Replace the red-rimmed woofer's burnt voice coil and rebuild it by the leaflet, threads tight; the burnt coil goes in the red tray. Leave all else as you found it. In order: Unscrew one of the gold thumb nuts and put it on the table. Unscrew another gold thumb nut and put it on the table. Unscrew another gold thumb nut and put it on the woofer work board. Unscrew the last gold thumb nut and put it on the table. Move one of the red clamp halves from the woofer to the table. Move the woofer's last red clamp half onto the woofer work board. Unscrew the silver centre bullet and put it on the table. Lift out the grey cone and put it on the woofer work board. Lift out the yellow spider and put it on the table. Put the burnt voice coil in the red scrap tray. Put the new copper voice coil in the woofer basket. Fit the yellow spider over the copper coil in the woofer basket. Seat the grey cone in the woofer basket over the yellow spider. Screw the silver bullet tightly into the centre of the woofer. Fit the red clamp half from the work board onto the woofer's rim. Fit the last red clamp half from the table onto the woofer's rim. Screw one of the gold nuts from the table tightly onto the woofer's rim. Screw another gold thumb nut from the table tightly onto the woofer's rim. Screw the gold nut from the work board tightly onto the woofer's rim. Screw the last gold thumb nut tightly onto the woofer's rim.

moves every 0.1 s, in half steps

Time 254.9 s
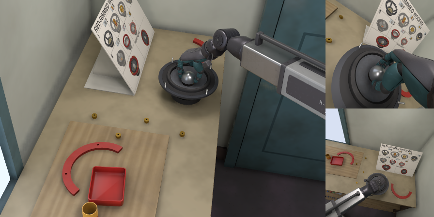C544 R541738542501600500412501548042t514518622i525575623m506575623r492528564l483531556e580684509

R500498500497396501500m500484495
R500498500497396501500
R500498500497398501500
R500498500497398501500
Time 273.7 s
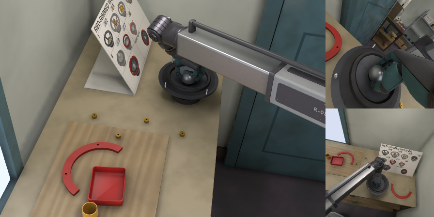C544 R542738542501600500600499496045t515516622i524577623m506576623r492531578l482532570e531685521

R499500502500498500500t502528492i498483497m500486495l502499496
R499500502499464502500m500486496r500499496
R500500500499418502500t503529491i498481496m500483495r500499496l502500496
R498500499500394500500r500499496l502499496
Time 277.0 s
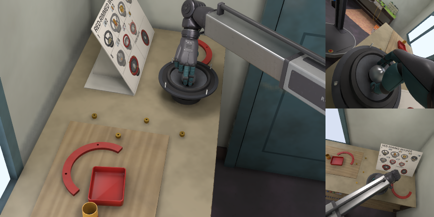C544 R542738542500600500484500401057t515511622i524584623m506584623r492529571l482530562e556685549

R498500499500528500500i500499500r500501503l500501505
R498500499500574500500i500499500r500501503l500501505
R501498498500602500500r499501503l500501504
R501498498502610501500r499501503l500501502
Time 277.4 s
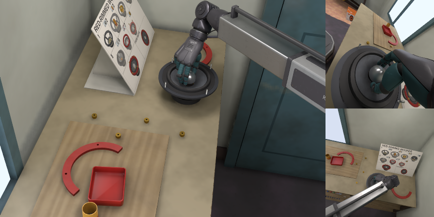C544 R541738542501600500433501425056t515512622i524583623m507583623r492531575l482532568e567685545

R500498500502612501500r499501503l500501502
R500498500502610501500l500501502
R498500499502610501500r500500502
R499500497504612502500
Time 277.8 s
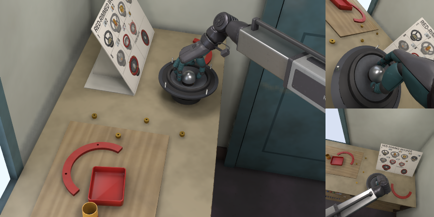C544 R541738542502600499401501489056t515512622i524583623m507583623r491532578l481532569e580684528

R501500498504610502500l501500501
R501500498504612502500
R498500499504608500500
R497498501504604500500l500500501
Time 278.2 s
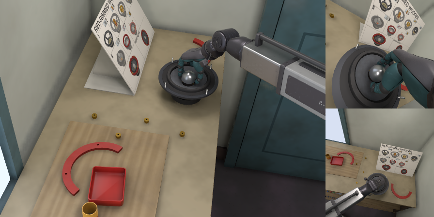C544 R542738542501600498424501565056t515512622i524583623m507583623r491531578l482532570e580684507

R497498501504604500500
R497500501503608499500
R497500501504612497500
R497498501504612497500
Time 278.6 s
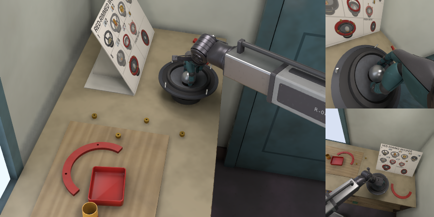C544 R542738542499600498505502600056t515512622i524583623m507583623r491531579l482532570e565684497

R497498501504612497500
R499500502504610497500
R497502501502612496500
R497502501499612497500
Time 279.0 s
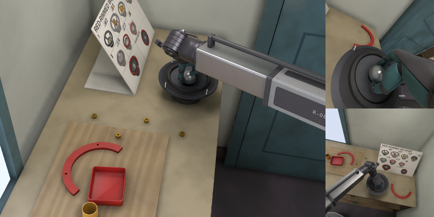C544 R542738542499600500570501571056t515512622i524583623m507583623r491531579l482532570e544684502

R497500501499610497500
R500500500499610497500
R500500500499590497500
R499500502499546497500
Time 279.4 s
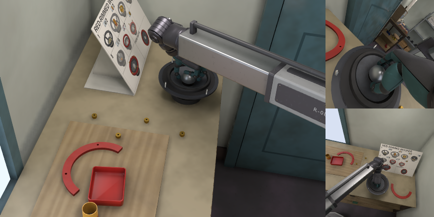C544 R541738542500600501600500502056t515512622i524583623m507583623r491531579l482532570e532685519

hold
R500500500498502499500
hold
Rt500503500i500499500m500497500
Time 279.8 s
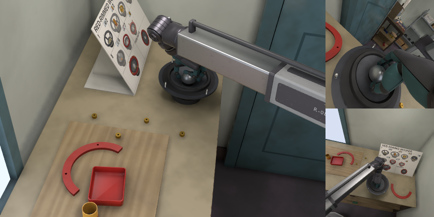C544 R541738542500600500600500496056t515512622i524583623m507583623r491531579l482532570e531685521

Rt500505500i500496500m500495500
Ri500492500m500495500
Ri500491500m500495500
Ri500498500m500495500
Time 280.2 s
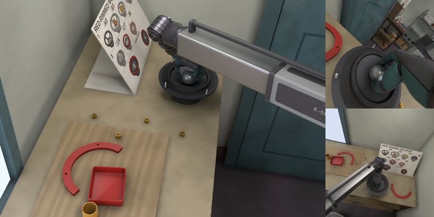C544 R542738542500600500600500496046t515516622i524577623m506577623r491531579l482532570e531685521

Rt500498500i500497500m500499500
Rt501509498i499492499m500495499r500499498l501500499
Rt502521495i499486498m499490497r500499496l501499496
Rt503529492i498482497m499484495l502499496
Rt502527492r500499496l502499496
R498500499500480500500t502529491i498480496m500483495r500499496l502500496
R498498499499436502500r500499496l501500496
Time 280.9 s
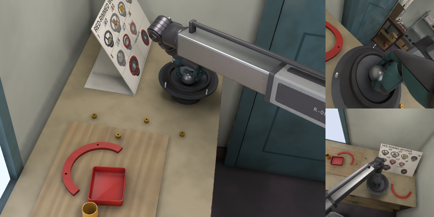C544 R542738542500600500600500502042t515518622i524575623m506576623r491530574l483531565e532685520

R500498500499402502500r500499496l501499496
R500498500500390500500r500499496l500499496
R498498499501388498500i497481497m499484496r500499496l500500496
R498498499500390500500t503527492i497483497m499486496r500499496
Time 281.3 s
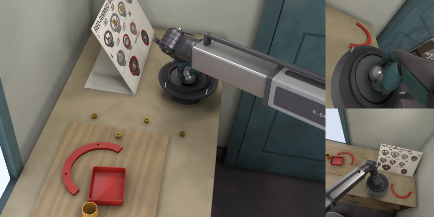C544 R542738542500600499570500572042t515518622i525574623m506575623r492529570l483530560e543685503

R500498500500388500500t503525493i497484497r500499496
R501498498500388500500t502521495i498485498m500488497r500500496l500500498
R501498498499388502500t501519496i499487498m501490498
R501498498499388502500t500517496i499488498m501491498r500500497
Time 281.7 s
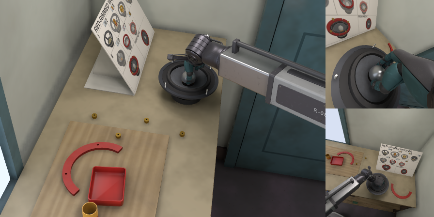C544 R541738542501600499494501600043t516517622i524575623m506575623r492528566l483531557e564684497

R501498498499390502500t499515497i499489498m500492498r500500497
R501498498499394502500t499513497m500492498
R501498498498396504500t500517496i498487498m500490497r500501498
R501500498498394504500t501525493i498483497m500486496l501500501
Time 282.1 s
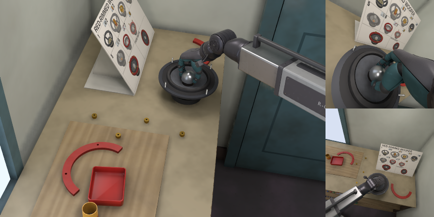C544 R541738542502600500431501572043t515517622i524575623m506576623r492528565l483531556e579684506

R501498498497390501500t502529491i498481496m500483495
R500498500497390501500
R502498501496388503500t503529491i498481496
R502498501497388501500i498482497m499484495
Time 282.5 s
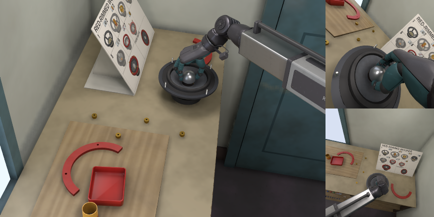C544 R541738542500600501401500489042t514517622i524574623m507575623r492529564l483531556e581684526

R502500501496388500500t504529491m499485495
R501500503496388498500t503527492i498483497m499486496
R499500502498390499500t503525493i498485497m500487496
R499500502498388499500t502521495i498486498m500488497r500500498
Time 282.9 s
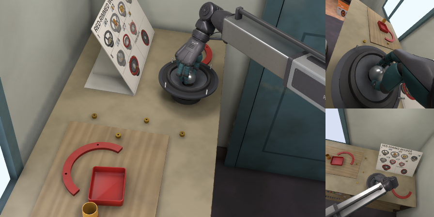C544 R541738542500600501442501419042t515517622i525574623m506575623r492529564l483531556e568684544

R499500502496402498500t501514497i498491499m500493498r500500499
R499500502496444498500t500504500i500498500m500498500l500500501
Rt499500500i501500500m500501500r499500500l499500500
R499500502t499499500i501500500r499500500l500500499
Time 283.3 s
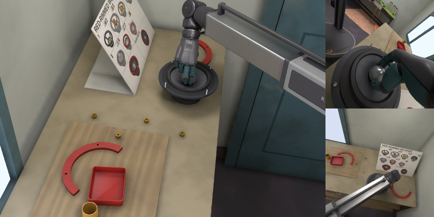C544 R542738542499600500483500401044t515516622i524575623m506576623r492529564l483531556e556685549

Ri500501500m500501500r500501500l501500500
Rt500499500m500501500r501500500l501500500
Rt500496500i499503500m500503500
Rt500494499i499509499m500507499r500500504l500500502
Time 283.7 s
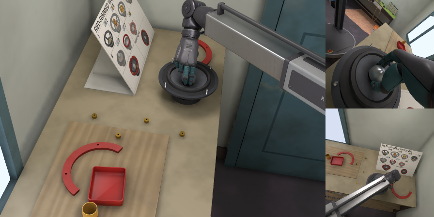C544 R541738542500600500483500401050t515514622i525578623m506579623r493529565l483531556e556685549

Rt500496500m500506500r499499506l500500509
Rt500499500i499504500m500503500r499502509l500500507
R500500500501512498500r499501505l500500508
R500500500501554498500t500501500r500501503l500500504
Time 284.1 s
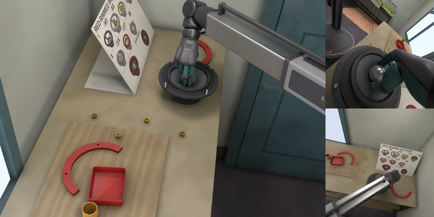C544 R541738542501600500475500403057t515511622i523584623m507584623r491530573l483530564e557685549

R498498499502594501500i500499500r500501503
R501498498502608501500r500501503l500501503
R501498498502610501500r500501503
R500498500501612503500l500501503
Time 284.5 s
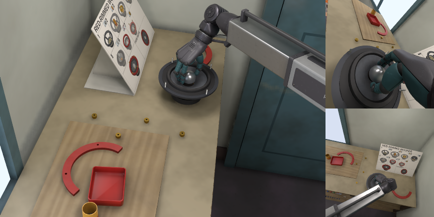C544 R542738542501600500419501442057t515512622i524583623m507584623r492531577l483531567e574684539

R498500499501612503500
R499500497502610501500l499501503
R499500497503612499500
R500500500504612500500
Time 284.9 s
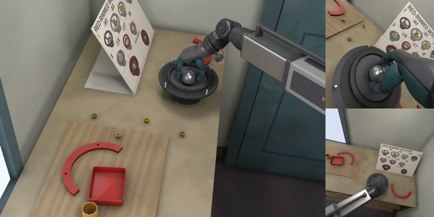C544 R542738542501600498405502532056t515512622i524583623m507584623r492531578l482532570e582684519

R500500500504612500500
R500498500504606500500
R497498501504604500500
R497500501505604498500
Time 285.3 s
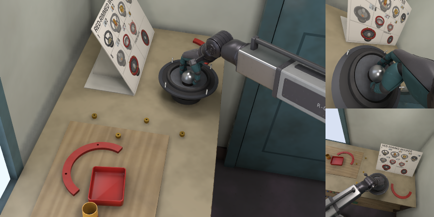C544 R542738542500600498448501585056t515512622i524583623m507584623r492531578l482532570e575683501

R497500501504608497500
R497498501504612497500
R497498501504614497500
R497500501504612497500
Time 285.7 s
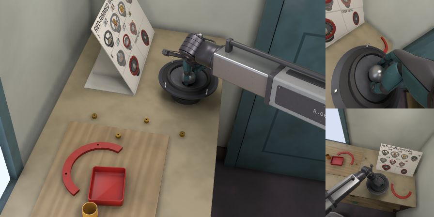C544 R542738542499600499537501593056t515512622i524583623m507584623r492531578l482532570e556684497

R499502502502610496500
R499502502500610496500
R497500501499610497500
R498500499499610497500
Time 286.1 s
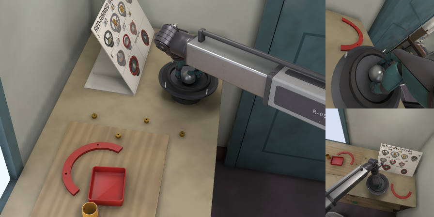C544 R541738542499600500594501535056t515512622i524583623m507584623r492531578l482532570e537684509

R500500500499604497500
R499500502499566497500
hold
R500498500498504499500
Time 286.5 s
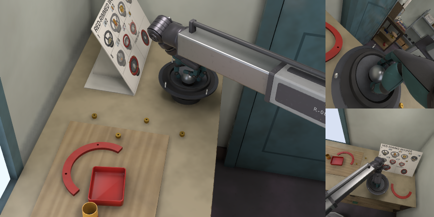C544 R541738542500600500600500497056t515512622i524583623m507584623r492531578l482532570e531685521

hold
hold
Rt500502500i500499500m500498500
Rt500505500i500496500m500495500
Rt500509500i500492500m500495500
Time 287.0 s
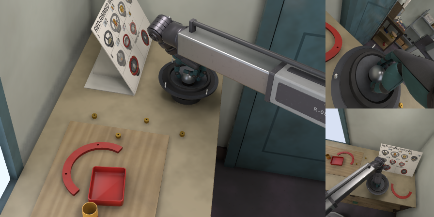C544 R542738542500600500600500496051t515515622i524581623m506581623r492531578l482532570e531685521

Rt500509500i500491500m500495500
Rt500497500i500496500m500495500
Ri500500499m500495500
Rt501508498i499493499m500495499r500500498l501500499
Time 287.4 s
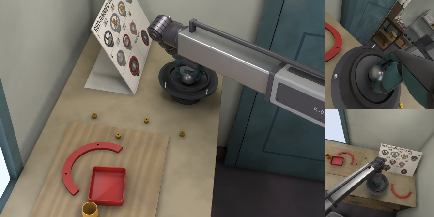C544 R542738542500600500600500496048t515514622i524577623m506576623r492531578l482532570e532685521

Rt502521495i499488498m499490497r500499496l501499497
Rt502530492i499483498m499486495l502499496
Rm499486495r500499496l502499496
R499500502500492500500t503529491i498482497m500484495r500499496l502500496
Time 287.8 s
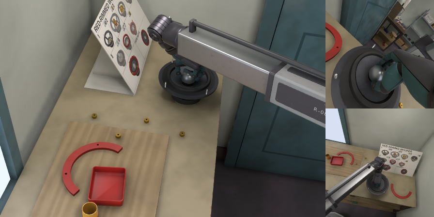C544 R542738542500600500600500497042t515518622i524575623m506575623r492530574l483531566e532685521

R499500502500454500500i498482497r500499496l501500496
R498500499500412500500r500499496l501499496
R498500499500394500500r500499496l501499496
R499500502500390500500r500499496l501500496
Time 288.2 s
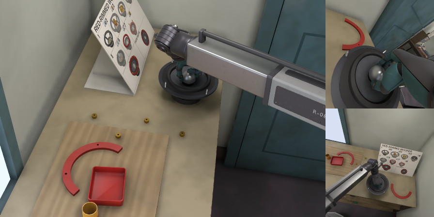C544 R542738542500600500582500557042t515518622i524575623m506575623r492529570l484530560e538684508

R499500502500390500500r500499496
R500500500500390500500r500499496
R498500499500388500500t503528492i498483497m500486496r500500496l500501499
R498500499499388502500
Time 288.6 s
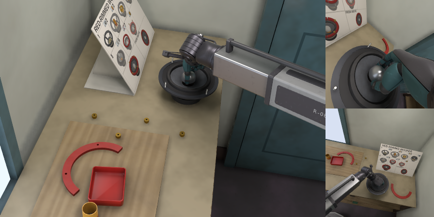C544 R542738542501600499523501597042t515517622i524575623m506575623r492528566l484531558e556684497

R498500499499388502500t502526492i498484497l500500499
R501500498499390502500t502525493m499486496r500501498
R501500498499394502500m499487496r500501498
R501500498498398504500m500486496
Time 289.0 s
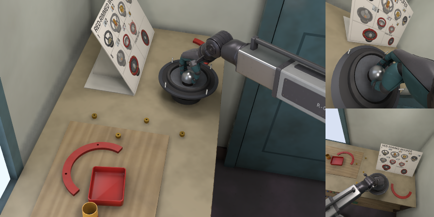C544 R541737542501600500436501577042t515518622i523575623m505575623r492529564l483531556e575683501

R501500498496396503500t502526492i499483497r499500498
R500500500497392501500
R500500500497388501500
R500500500496388500500
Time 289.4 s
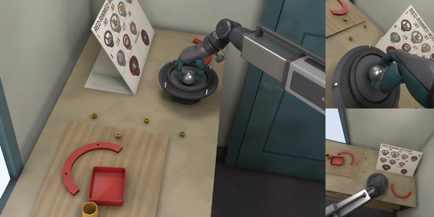C544 R541737542501600501400501508042t515518622i524575623m507575623r492529564l483531556e582683518

R500502500496388500500
R500502500496388500500
R499502502496388500500
R499502502496388498500
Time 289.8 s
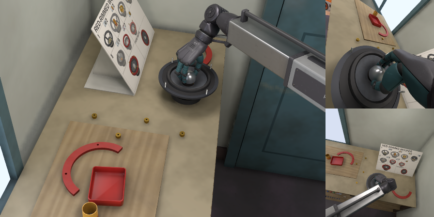C544 R541737542499600502428501431042t515517622i524575623m507575623r492529564l483531556e574684539

R499502502496388498500
R501502503496394498500
R499496502497428496500
R499492502497470496500
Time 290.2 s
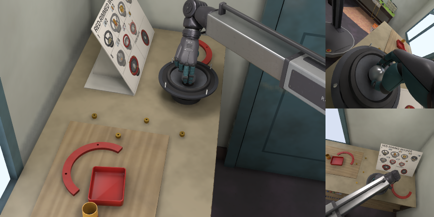C544 R541737542499600500483500402042t515517622i524575623m507575623r492529564l483531556e557684548

hold
R500496500
hold
hold
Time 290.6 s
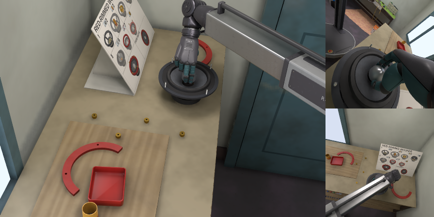C544 R542737542500600500483500401042t515517622i524575623m507575623r492529564l483531556e556684549

R500478500500504500500
R500460500500512500500
R500460500500540500500
R499466502501568498500
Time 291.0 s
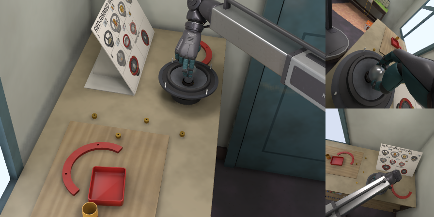C544 R541730542500600500463500407042t515517622i524575623m507575623r492529564l483531556e560678548

R500446509500578500500
R498428523500574500500
R498444559502554501500
R499476590502536501500
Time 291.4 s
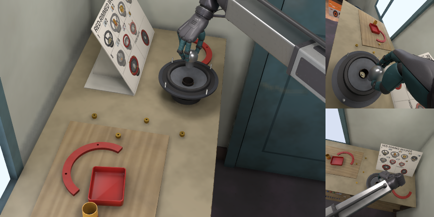C544 R541718551501600500425500434042t515517622i524575623m507575623r492529564l483531556e571668548

R498492597500546500500
R501498585500564500500t503527492
R505498573502576501500
R506498570504584502500
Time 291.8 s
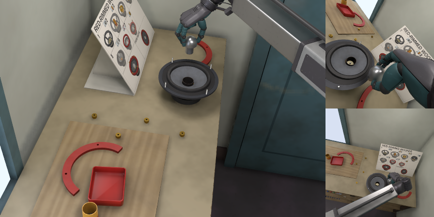C544 R542718569501600499403500477042t515517622i524575623m507575623r492529564l483531556e578667557

R506498570504588500500
R508500571503588499500
R508500571503588499500
R510502571504586500500
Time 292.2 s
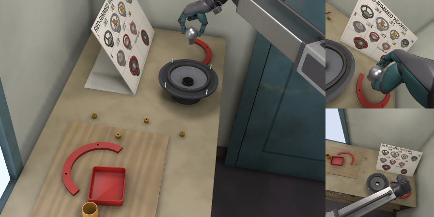C544 R544718585501600498409501541042t515517622i524575623m507575623r492529564l483531556e581667555

R511510570504586500500
R512522568504584500500
R509546551504562500500
R506568534503542499500
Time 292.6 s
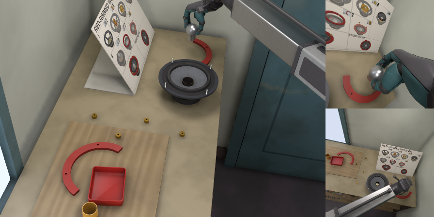C544 R547725598499600499442500582042t515517622i524575623m507575623r492529564l483531556e577672555

R502582514503522499500
R499582502
R499572497
R499558497
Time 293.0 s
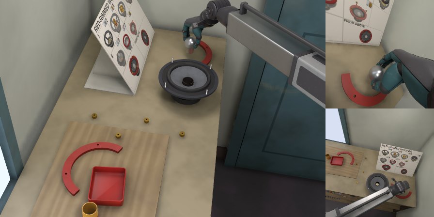C544 R547742599499600500447500585042t515517622i524575623m507575623r492529564l483531556e576687555

R498540499
R500524500
R500516500
R501518498t503521495i498487498m499490498r500500499l500500501
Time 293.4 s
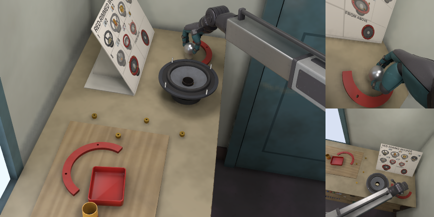C544 R547747599500600500447500585042t515517622i524575623m507575623r492529564l483531556e576693555

Rt501507499i499496500m500497500l500500501
R498502499t500499500i500501500m500501500r499500500l501500500
Rr499500500l501500500
Ri500501500r500500499
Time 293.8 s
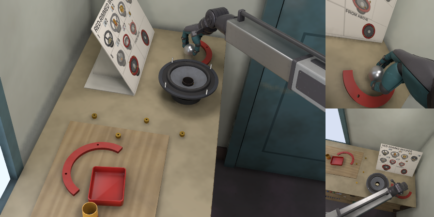C544 R547748599500600500447500585046t516515622i524577623m507576623r491529564l483531556e576694554

Rt500499500m500501500r500500499
Rt500497500i500503500m500503500
Rt500494500i500506500m500507500r500500503l500499504
Rt499494500i500508500m500508500l500500509
Rt499497500r500502509l500500507
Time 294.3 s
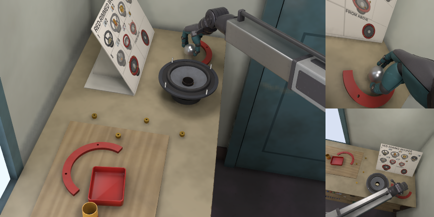C544 R547748599500600500447500585057t516510622i524582623m507582623r492528567l483530559e576694554

Rr500501506l500502510
Rt500501500
Rr499501503
Rr499501503
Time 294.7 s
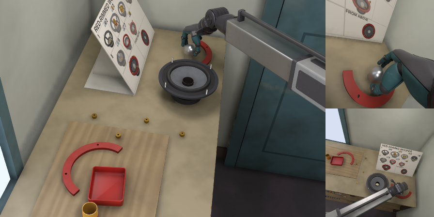C544 R547748599500600500447500585060t515510622i524585623m507585623r491530575l482531568e576694555

Rr499501503l500501502
Rl500501502
Rr500501501l500501502
R500496500
R500482500
R498464499l501500501
